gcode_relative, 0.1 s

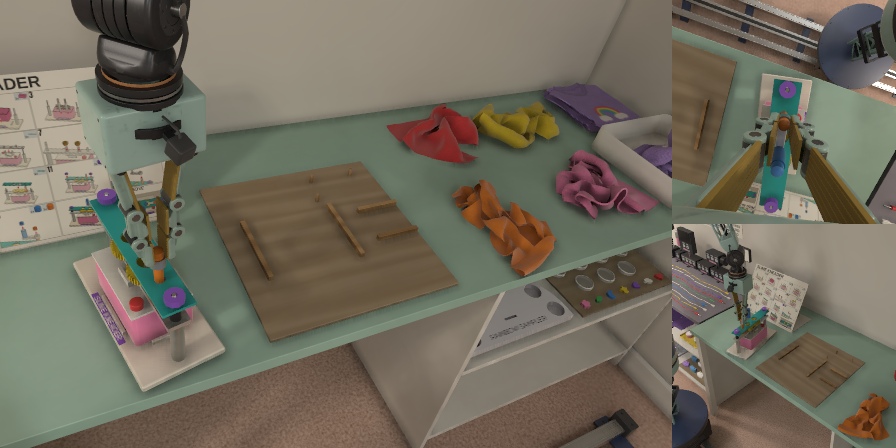R 520 64 219, 0 0 -100, -87 49 0, 17. Base. Camera 78 -310 780, 72 20 -66, 39 -91 14

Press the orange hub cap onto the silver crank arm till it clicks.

G91 G1 X-0.1 Y0.0 Z3.0 A0.0 B0.0 C0.0 S0.0
